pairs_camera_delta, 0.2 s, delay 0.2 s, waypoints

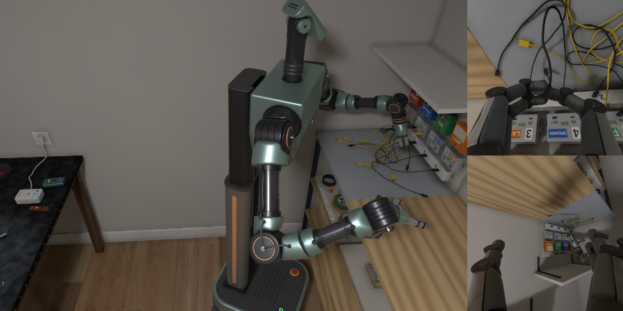R 512 176 1110, 58 11 81, -71 -42 57, 126, tips 0 -75 146, 12 74 147, -12 74 147. L 768 -37 1636, 34 77 54, 11 -60 79, 0, tips 0 8 130, 12 -5 131, -12 -3 131. Base. Camera 1096, 0 -80 -60

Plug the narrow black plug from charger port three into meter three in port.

R: position x=+0 y=+1 z=+0 rotation rx=+0.0 ry=+0.0 rz=+0.0 thumb thumb_x=+0 thumb_y=+0 thumb_z=+0 index index_x=+0 index_y=+0 index_z=+0 middle middle_x=+0 middle_y=+0 middle_z=+0 | L: position x=+6 y=-5 z=+8 rotation rx=+0.2 ry=-0.5 rz=+1.1 thumb thumb_x=+0 thumb_y=-5 thumb_z=-3 index index_x=+0 index_y=+3 index_z=-2 middle middle_x=+0 middle_y=+5 middle_z=-2 | base forward=+0 left=+1 turn_left=+0.0
